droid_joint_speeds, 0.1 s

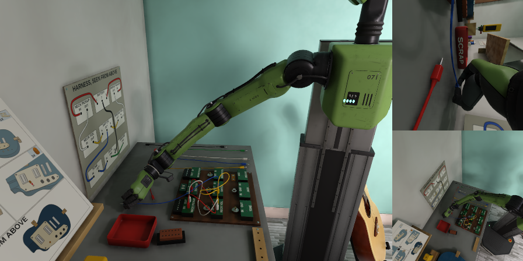R joints -15 57 50 19 3, 380 -707 811, 39 -69 -62, 90 42 11, 0, tips 17 35 106, 19 55 108, 7 43 67, -10 40 59. Torso joints 738. Base. Camera 969 -171 1412, -85 -35 -38, -38 93 -2

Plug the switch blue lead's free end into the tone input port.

[-0.38, 0.37, 0.36, -0.13, 0.58, 1.00, 0.000, 0.000, 0.000, 0.000, 0.010, 0.005, 0.000, 0.000, 0.000, 0.000, 0.000, 0.000, -0.015, 0.000, 0.000, 0.00]
